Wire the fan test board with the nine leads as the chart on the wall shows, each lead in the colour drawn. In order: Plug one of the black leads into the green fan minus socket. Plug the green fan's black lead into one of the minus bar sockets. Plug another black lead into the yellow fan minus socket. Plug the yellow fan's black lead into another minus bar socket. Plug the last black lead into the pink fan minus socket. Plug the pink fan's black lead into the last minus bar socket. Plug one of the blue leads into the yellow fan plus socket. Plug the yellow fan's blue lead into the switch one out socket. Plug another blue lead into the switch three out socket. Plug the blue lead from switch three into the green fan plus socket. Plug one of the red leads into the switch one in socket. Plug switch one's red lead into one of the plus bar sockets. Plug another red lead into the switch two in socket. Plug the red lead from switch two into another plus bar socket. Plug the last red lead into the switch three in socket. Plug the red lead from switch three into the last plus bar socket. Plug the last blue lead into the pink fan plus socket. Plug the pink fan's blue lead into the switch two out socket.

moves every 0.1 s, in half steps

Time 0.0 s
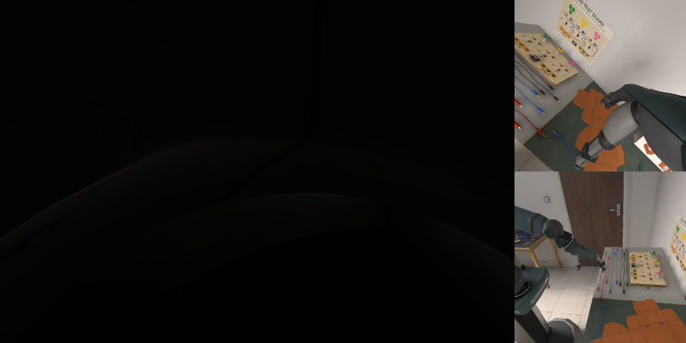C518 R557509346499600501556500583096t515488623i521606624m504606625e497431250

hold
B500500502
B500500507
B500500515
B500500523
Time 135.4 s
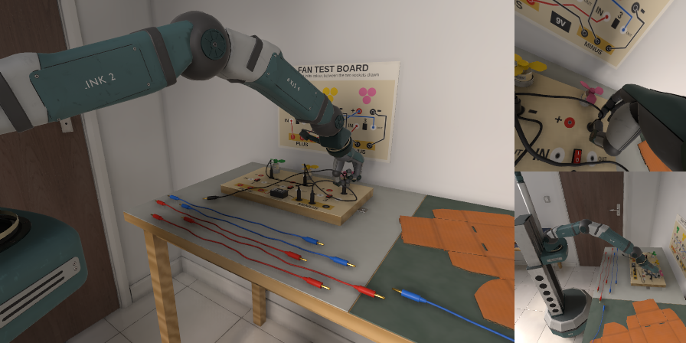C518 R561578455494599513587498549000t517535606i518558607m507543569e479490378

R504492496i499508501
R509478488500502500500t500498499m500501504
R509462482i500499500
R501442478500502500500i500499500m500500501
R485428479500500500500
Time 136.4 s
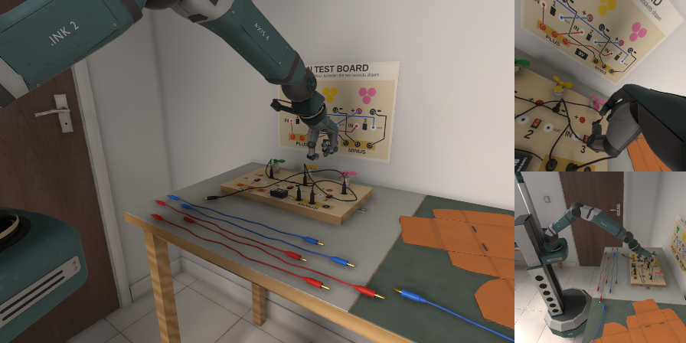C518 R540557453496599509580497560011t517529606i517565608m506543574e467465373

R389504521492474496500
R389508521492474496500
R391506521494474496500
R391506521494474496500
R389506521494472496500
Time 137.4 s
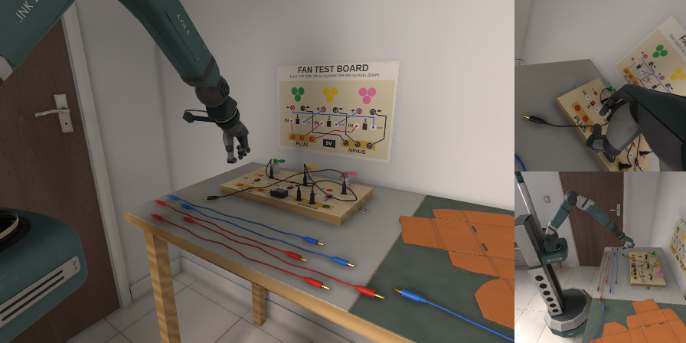C518 R484561462505600499540499592011t517529606i517565608m506543574e443451375

R397526521496472496500
R415546516496478496500
R437568513498484498500
R464580508498490498500
R482576505500496500500
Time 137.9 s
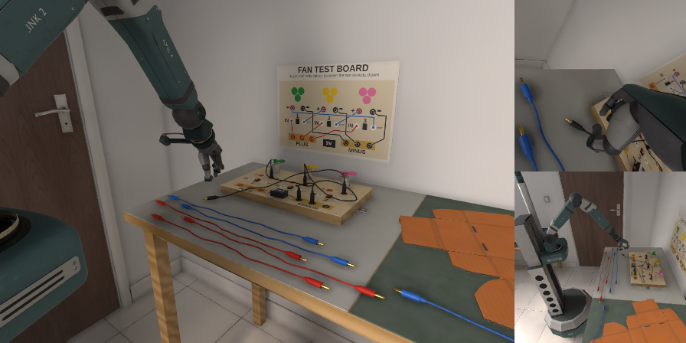C518 R468574465509600498525500597011t517529606i517565608m506543574e439456383

R494558502
R498538500
R500520500
R500508500
hold
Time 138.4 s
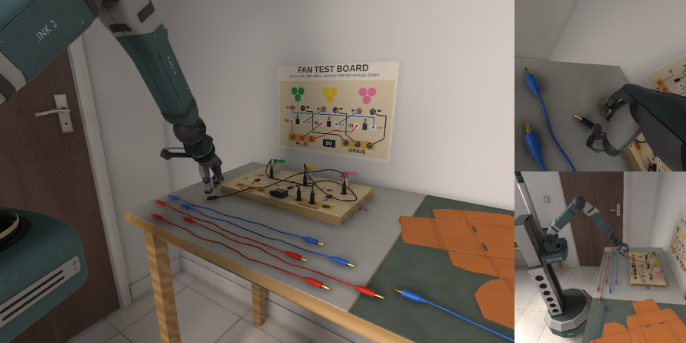C518 R467583466508600498525500597011t517529606i517565608m506543574e440461387

hold
hold
R500508500500504502500t500501499i500498499
R500516500502506504500t500507497i501493497m500500498
R500520500502508506500t500503499i500497499m500500499
R500518500502508506500t501508497i501493497m500500497
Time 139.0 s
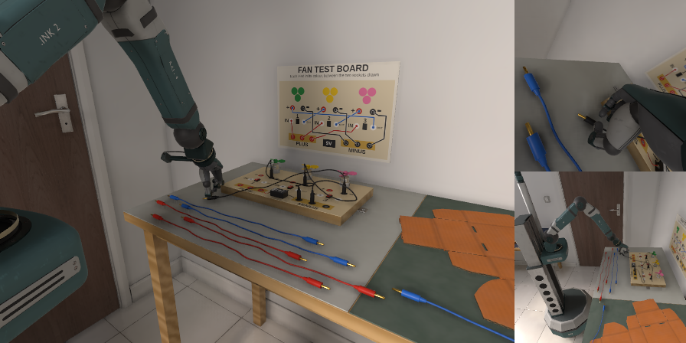C518 R467587466505600498529500596004t517533605i518561606m506543573e441463388

R500518498t500500501i500499501m500500501
R500518496t500497502i499502502
R500516496i499504502
R500512496
R500510496
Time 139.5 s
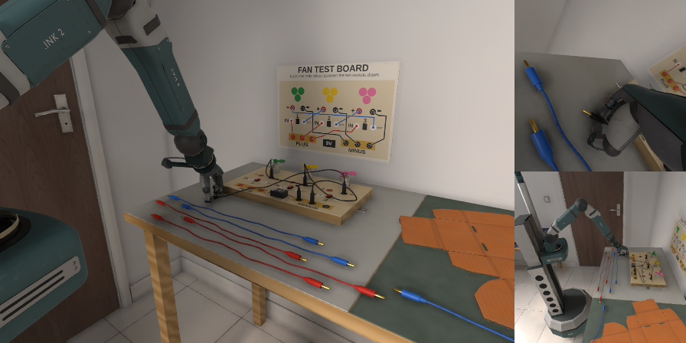C518 R467591465504600499530500595007t517531606i518563608m506543574e442465390

R500508498
hold
R500502500
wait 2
Rt500505500i500496501
hold
Ri500495501
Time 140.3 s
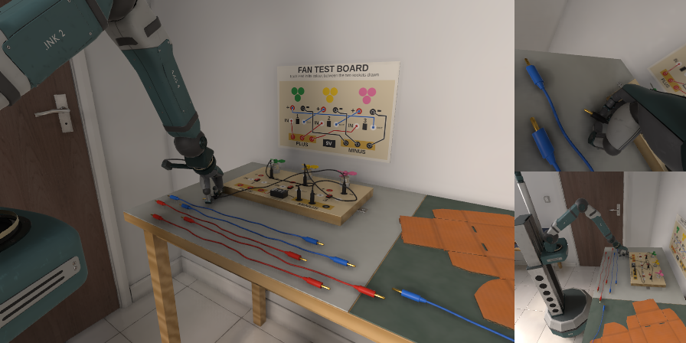C518 R467591465504600499530500595003t517534607i518560608m506543574e442466391

Ri501495500
Rt500499500i500499500
Rt501502497i501496497m500500499
Rt501508494i501491494m500500497
Rt502513493i503488493
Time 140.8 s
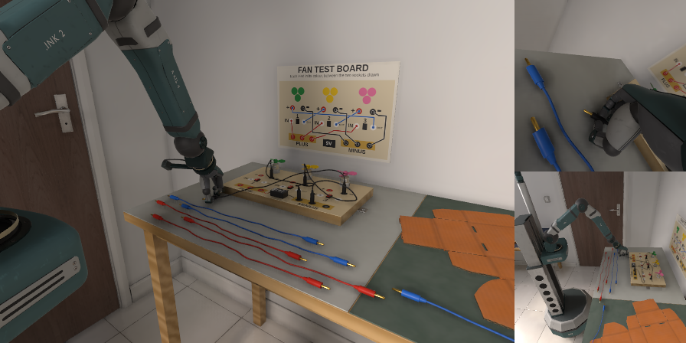C518 R467591465504600499530500595001t518535606i519557607m506543573e442466391

R500496500t501511494m500500497
R500490500t501512495i501488495m500500497
R500482500m500500497
R502474500t503512495i496489494m500500497
R502466500t504512494i501487492m500500497
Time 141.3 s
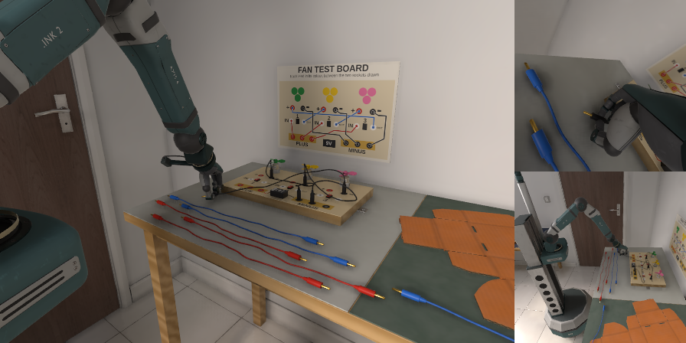C518 R467589465504600499530500595000t516537605i519556608m506543568e441464389

R500458500
R500464498m500500497
R500480500
hold
Rm500501498
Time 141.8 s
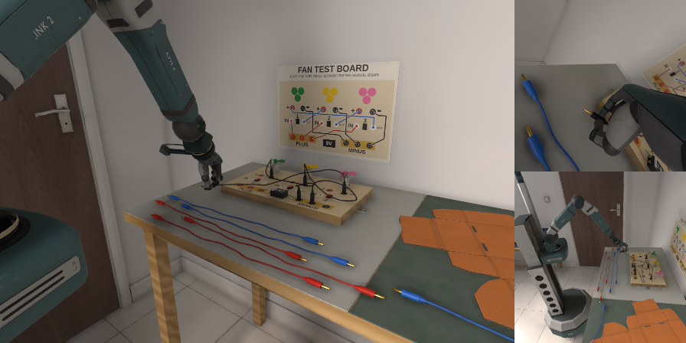C518 R467582465504600499530500595000t518536605i519556608m506543564e440460386

hold
R506488496500500498500
R518468491502498494500
R535444484502496490500
R549426476503496486500
